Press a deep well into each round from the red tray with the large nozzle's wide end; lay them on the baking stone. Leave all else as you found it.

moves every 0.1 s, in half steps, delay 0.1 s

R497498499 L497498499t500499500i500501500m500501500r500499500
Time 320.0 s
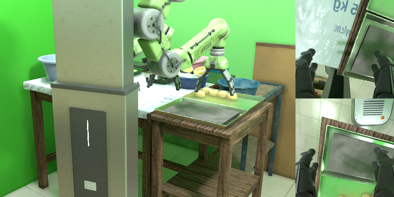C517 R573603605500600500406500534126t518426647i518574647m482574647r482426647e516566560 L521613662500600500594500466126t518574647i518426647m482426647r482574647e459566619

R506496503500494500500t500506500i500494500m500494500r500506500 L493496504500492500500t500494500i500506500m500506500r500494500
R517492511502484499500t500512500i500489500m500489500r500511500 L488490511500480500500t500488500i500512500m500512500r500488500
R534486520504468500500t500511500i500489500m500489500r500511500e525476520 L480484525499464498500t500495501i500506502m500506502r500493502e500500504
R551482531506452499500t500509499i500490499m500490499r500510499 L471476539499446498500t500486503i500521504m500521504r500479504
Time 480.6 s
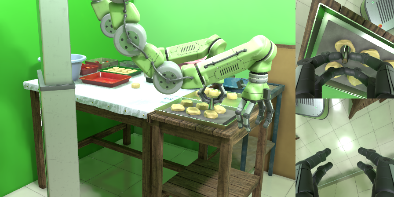C517 R591611524500600500587500549060t518462647i518538647m482538647r482462647e517571525 L572621615500600500402500519013t518515631i518486631m482494631r482505631e495567618

L497530504
L496526502
L496522500
L496522500
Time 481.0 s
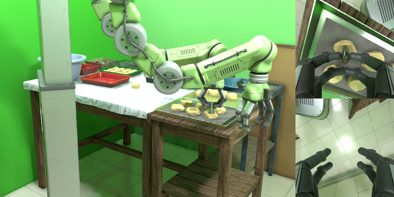C517 R591611524500600500587500549060t518462647i518538647m482538647r482462647e517571525 L573627615500600500402500519013t518515631i518486631m482494631r482505631e495568618

L496518502
L495514503
hold
hold
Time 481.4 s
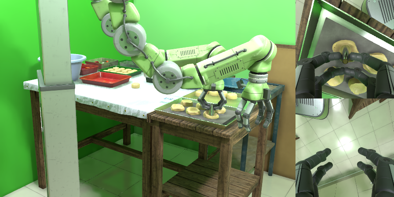C517 R591611523500600500587500549060t518462647i518538647m482538647r482462647e517571525 L573628615501600499402501519013t518515630i518486631m482494631r482505631e495568618

hold
L495506503
L495494503
L496478502
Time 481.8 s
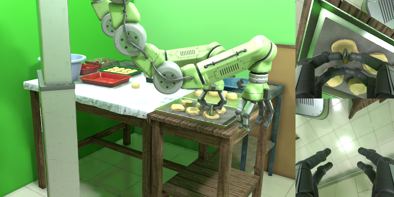C517 R591611524500600500587500549060t518462647i518538647m482538647r482462647e517571525 L572627615500600499402500519013t518515631i518486631m482494631r482505631e495568618

L501464506
L505456513
L519468535
L534484557
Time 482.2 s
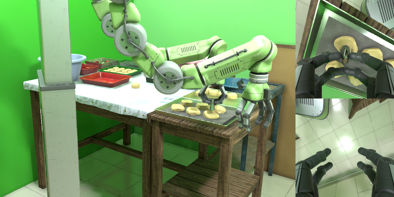C517 R591611523500600500587500549060t518462647i518538647m482538647r482462647e517571525 L575621619500600500402500519013t518515631i518486631m482494631r482505631e497566619

L541494566
L540500565
L530500550
L517498532
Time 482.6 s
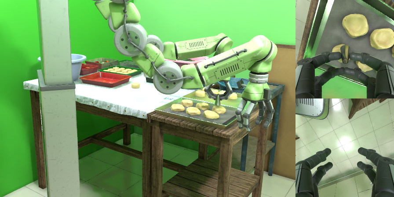C517 R591611524500600500587500549060t518462647i518538647m482538647r482462647e517571525 L583621632499600499402500519013t518515631i518486631m482494631r482505631e506559625

L506498515
L500498504
hold
hold
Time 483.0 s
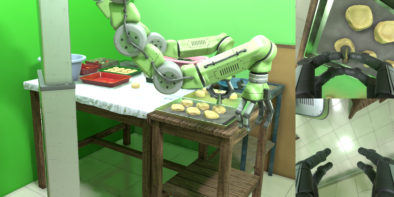C517 R591611524500600500587500549060t518462647i518538647m482538647r482462647e517571525 L585621633500600500402500519013t518515631i518486631m482494631r482505631e507558625

L498510501
L498520501
L497522499
L497518499
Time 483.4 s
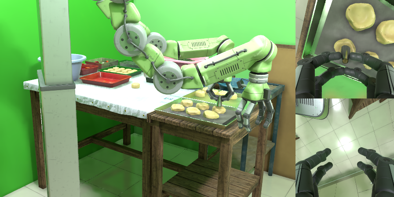C517 R591611524500600500587500549060t518462647i518538647m482538647r482462647e517571525 L585624633500600500402500519013t518515631i518486631m482494631r482505631e508558625

L496518502
L498518501
L496520502
L496520500
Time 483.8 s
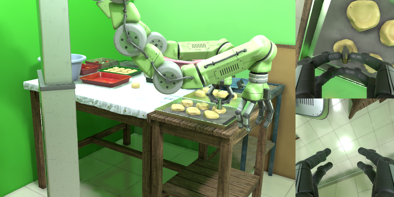C517 R591611523500600500587500549060t518462647i518538647m482538647r482462647e517571525 L585627633500600500402500519013t518515630i518486631m482494631r482505631e508557626

L494516501
hold
hold
L494510501
